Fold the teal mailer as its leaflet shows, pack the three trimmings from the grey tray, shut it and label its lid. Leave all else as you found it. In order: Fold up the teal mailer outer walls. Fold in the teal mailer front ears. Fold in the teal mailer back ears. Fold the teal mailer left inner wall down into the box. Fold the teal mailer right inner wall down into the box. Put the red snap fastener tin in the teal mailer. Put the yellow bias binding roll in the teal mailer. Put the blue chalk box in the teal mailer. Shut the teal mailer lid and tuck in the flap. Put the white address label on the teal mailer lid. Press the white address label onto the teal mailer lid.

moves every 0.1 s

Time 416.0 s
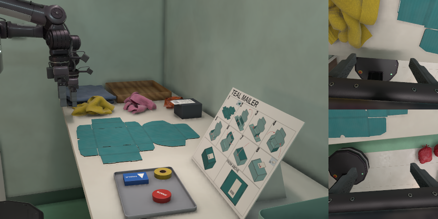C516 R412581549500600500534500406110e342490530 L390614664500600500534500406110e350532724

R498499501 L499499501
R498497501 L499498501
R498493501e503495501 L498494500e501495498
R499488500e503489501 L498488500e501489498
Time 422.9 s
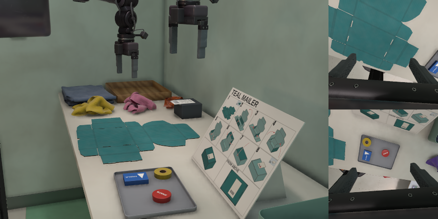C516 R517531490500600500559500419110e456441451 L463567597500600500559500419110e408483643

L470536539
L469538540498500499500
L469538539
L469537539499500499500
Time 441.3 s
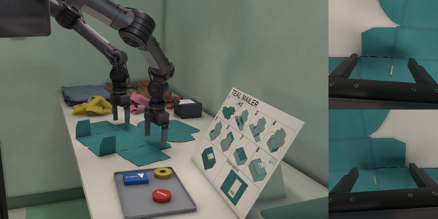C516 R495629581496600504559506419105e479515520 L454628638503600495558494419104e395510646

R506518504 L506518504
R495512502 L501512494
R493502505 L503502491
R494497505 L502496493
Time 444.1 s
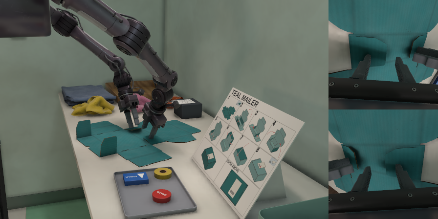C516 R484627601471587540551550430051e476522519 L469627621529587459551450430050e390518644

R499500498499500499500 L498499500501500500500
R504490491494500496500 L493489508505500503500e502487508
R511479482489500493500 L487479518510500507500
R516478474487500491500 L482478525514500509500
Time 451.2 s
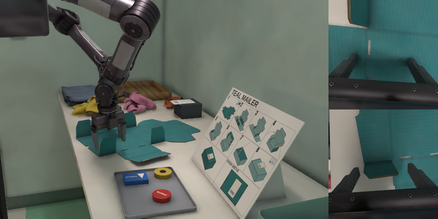C516 R453623556502599514582490557100e485507496 L448633615511599508558500419105e393516643

R514491512500500499500 L497511502
R516486514501500498500
R520482517503500496500
R525481519503501495500
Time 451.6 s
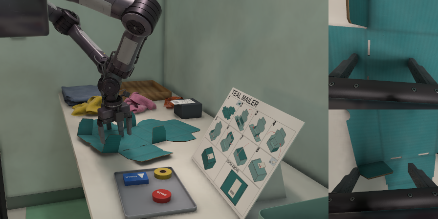C516 R458618561504599516581487557101e487505497 L448633615512599509559500419105e393516643

R528483521503501495500e505488504
R531487523503501496500e504490507
R531493523e503494509 L495511501501501499500
R529501522502501497500e501500512 L495511501505501493500
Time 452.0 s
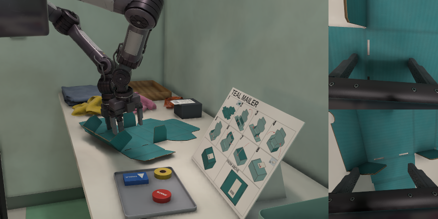C516 R469612569507598518581484556100e488500500 L449633615513599509559500420105e393516643

R525506520e500502512 L495510501508501488500
R517509514 L495510501509501487500
R511508509 L495510501509501487500e488511501
R505507504 L495510501508501487500e488513500
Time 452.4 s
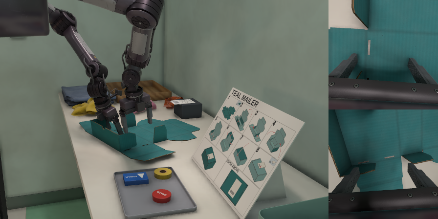C516 R477613576508598519581483556100e488501504 L448632615532592523559500420105e388518645

R502502502500500500500 L495510501507501490500
R501492501497499504500
R508487505496499506500 L495511501500501499500
R522493513497499504500
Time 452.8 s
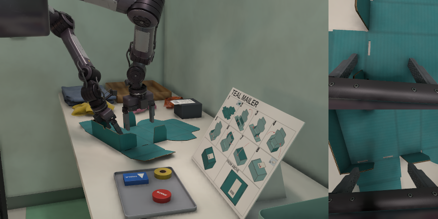C516 R479611577503599515581489557100e488499506 L448632615539587529559500419105e387519645

R532502520498499502500
R535505523499500502500
R529504520e496502527
R515502511500500500500
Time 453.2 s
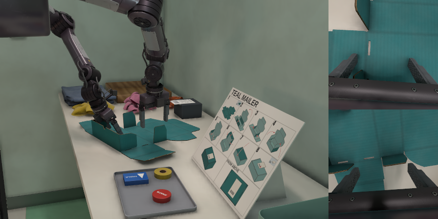C516 R493612586499599513581493558100e487500517 L448632615539588528559500419105e387519645

hold
hold
hold
hold
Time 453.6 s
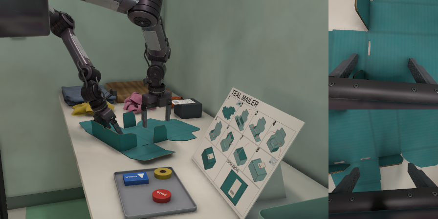C516 R494612587500599513581493558100e487500518 L448632615539588528559500419105e387519645

hold
R499501500
hold
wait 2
R504512506498497502500
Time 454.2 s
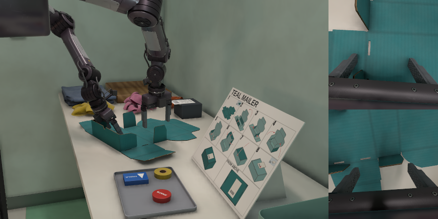C516 R494613587500599513581493558100e487500518 L448632615539588528559500419105e387519645

R508524511497495503500
R504528509497496504500
R499524502498498503500
R492512494
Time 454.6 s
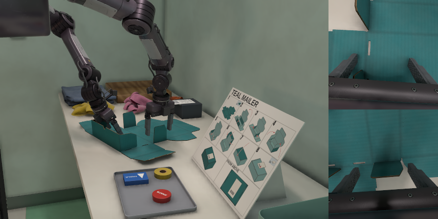C516 R496624590494599508578500562100e480507529 L448632615539588528559500419105e387519645

R487498489500500500500
R484487488499500502500
R480483485497500504500
R476482483495499506500
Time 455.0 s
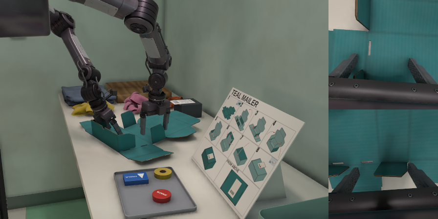C516 R491620585492599507578502562100e484505522 L448632615539588528558500418105e387518646

R474481481494499507500
R472484480493499508500e505489496
R470490479494499508500e504492495
R471499480497499504500e502501488
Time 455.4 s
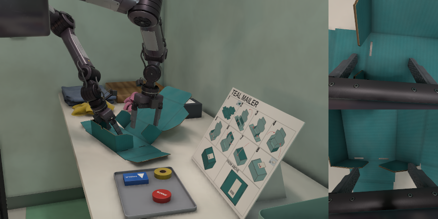C516 R481612578484599500577512563101e487500517 L448632615540588527557500418105e387519646

R475508482500500499470
R484516489504501495500
R492520495506501493500
R495520496503501496500
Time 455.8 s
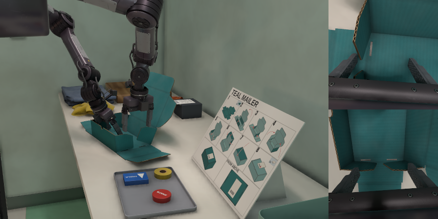C516 R475614574495599510578498562098e488501508 L448632615540588528557500418105e387519645

R495518495498500502460
R497515495
R500512497
hold
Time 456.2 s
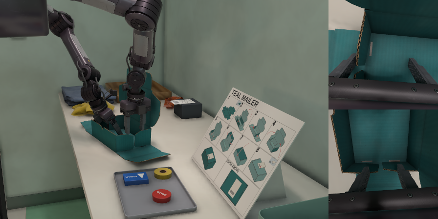C516 R473616573495599510578498563057e487503508 L448632615540587528557500418105e387519645

R502509499
hold
hold
L495496502
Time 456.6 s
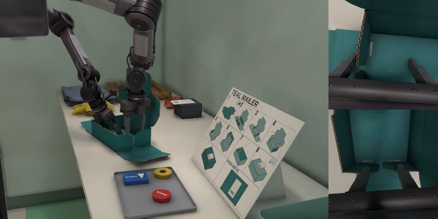C516 R473616573494599509578499563057e487503508 L448632615540587528557500418105e387519645

L494480502499498501500
L495467498496499505500e490487516
L492464494492501512460e491486515
L489463496490501515460e492486514
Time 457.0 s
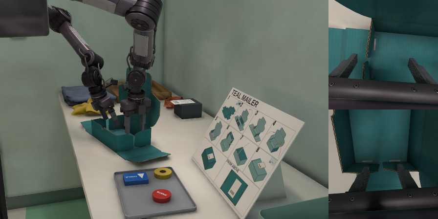C516 R473616573494599509578499562057e487503508 L444619613529594520557500418105e383514651

L483465506489501516460
L468480536485501518500
L455497563480501518500
L454508569480501508460e442480526
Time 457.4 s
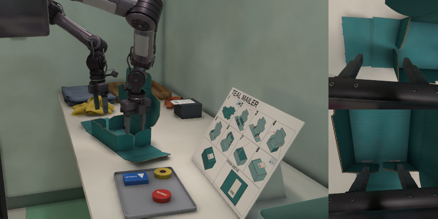C516 R473616573494599509578499563057e487503508 L429612631507600495556492418075e370506661

L459515563483500497460e442485517
L465528552487500493460e456496507
L473539541489500493460
L486538522493500495460
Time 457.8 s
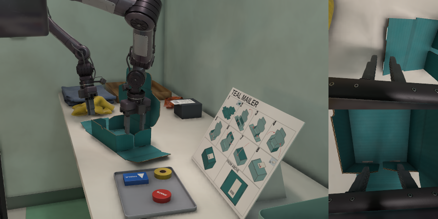C516 R473616573494599509578499562057e487503508 L414626652516596476555471421018e351505664

L499530504496500497500
L507517491496500497500
L510503485494500496500
L510488484493500495500
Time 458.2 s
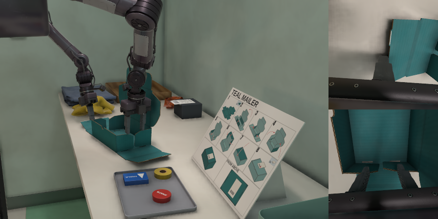C516 R474616573494599509578499562057e487503508 L416631649522592469553462424000e353510662

L511477482492500495540
L515472477492500495540
L518474472492500495540
L518478472492500495540e501495502
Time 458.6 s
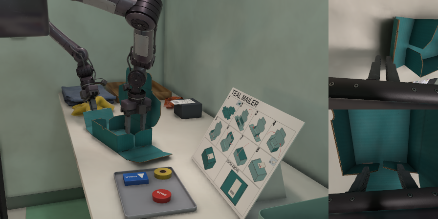C516 R474616574494599509578499562057e487503508 L422620640529586458549449429017e349507663

L517483472492500495540e503497501
L518489470492501495538e505505498
L520493468492501495500
L520496467494500496500
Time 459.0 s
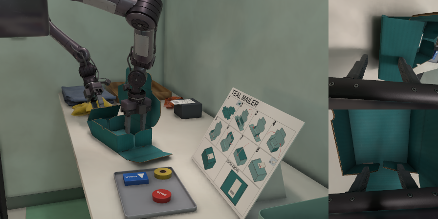C516 R474616574494599509578499563057e487503508 L431615628535578449544438436062e350508663

L520498467497500498500
L519498468501500501500
L517497471506500504500
L514498476511501508500
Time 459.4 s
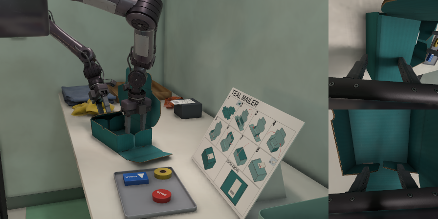C516 R474616574494599509578499563057e487503508 L439614616533581452546442433062e356512661

L511501482514501510500e531499495
L507507490515500509500e531499493
L503512496514500509493
L500515500514500509500
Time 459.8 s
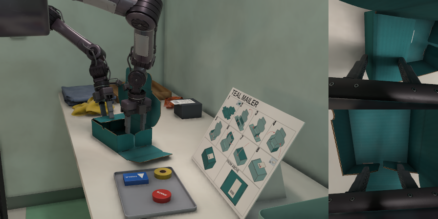C516 R474616574494599509578499563057e487502508 L442618612520593470553464423062e368512658

L499514501514500509485
L499513502514500509500
L499512502514500509490
L498510504514500509500
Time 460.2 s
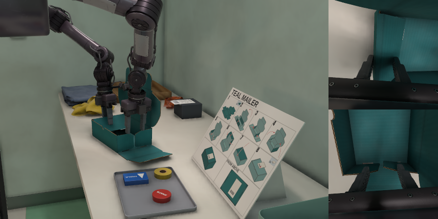C516 R474616574494599509578499563057e487502508 L441623613507599491557489418038e380514653

L498509502512500508500
L498514503510500507497
L498519503507500505495
L497518504505500503500e513506486
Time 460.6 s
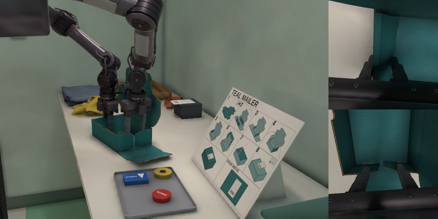C516 R474616574493599509578499563057e487502508 L440629615497600504557505418033e389517645

L496513505504500502476
L497506506503500502500
L496506507
L496505505
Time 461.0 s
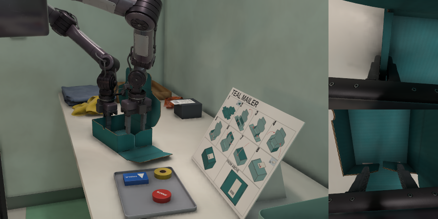C516 R474616574494599509578499562057e487503508 L439630616497600504557505418012e390517644

L497504504
hold
L497503504502500501497
hold
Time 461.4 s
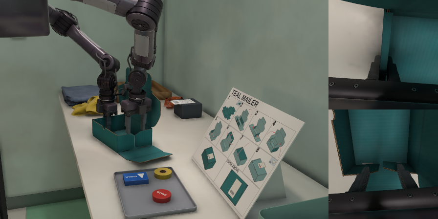C516 R474616574494599509578499563057e487503508 L439630616497600505557506418011e390517644

hold
hold
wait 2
L500503503503501493500
L502503501504501484500
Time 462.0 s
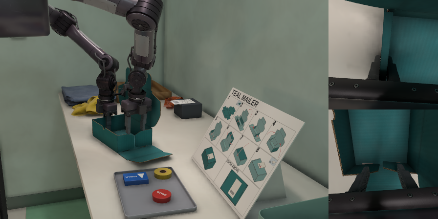C516 R474616574494599509578499563057e487503508 L439630617501600505557503418011e387517646

L502502502507501482500
L501501502510500484500
L501500502511500484500
L501501501510501484500e495499503
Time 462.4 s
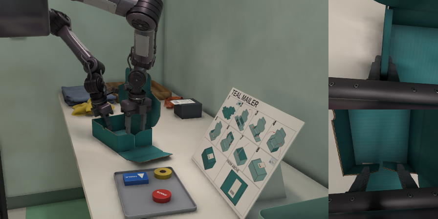C516 R474616574494599509578499563057e487503508 L441630618526595518557500418010e380518650

L499504500510501485500
L498508500509501487500
L497511499505501492500
L495514498
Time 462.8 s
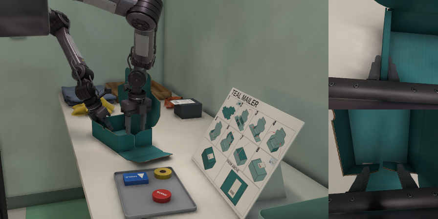C516 R474616574494599509578499563057e487502508 L443631619541586529558500418009e381518650

L495515498
L495515498501502498514
hold
hold
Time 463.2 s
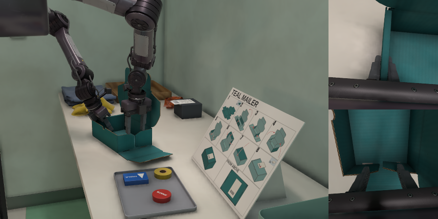C516 R474616574494599509578499563057e487503509 L442631618541587528558500418009e380518650

L495514498
hold
hold
R500507496 L495510499502501498500
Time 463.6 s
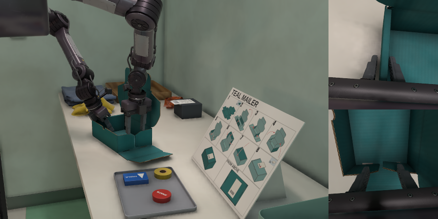C516 R474616574494599509578499563057e487503508 L443631618540588527557499418024e380518650

R500498496 L494493499499501504500e498496505
R501488494499503501460 L494474497495501509500e493488512
R505486486499515503460 L499461497492501510500e494485512
R510490475499528506460 L497461497491500512500e499486508
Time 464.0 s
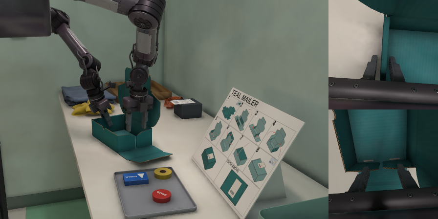C516 R476613571492599509584502555058e488501504 L441623618528594519556500417024e377515654

R512495468499534508460 L495466498491500514500
R514496469499535508460 L495472499491500515500
R515498470499535507468 L494486503491500514500
R515501471499535507500e494498473 L492501506492500513500
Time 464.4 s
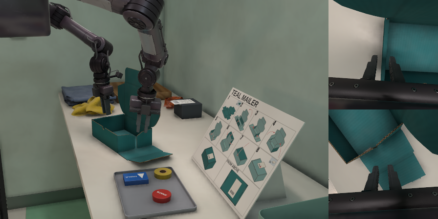C516 R482611557486598512599513505018e487500488 L439612618507600505557500417024e379511655

R515506472499535508500 L494512505495500508500
R515510472499534508500 L497516502
R514514471498534507500 L498514500
R515516471498535507500 L497512501
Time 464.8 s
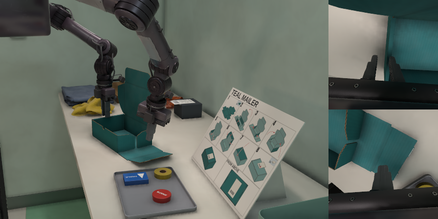C516 R490615545483597518585524453000e483501477 L438615619501600500556500417023e381512654

R517518472499535507500
R517517475499532507500
R510510485499519504500 L497509501
R503503497500506501500 L497506501
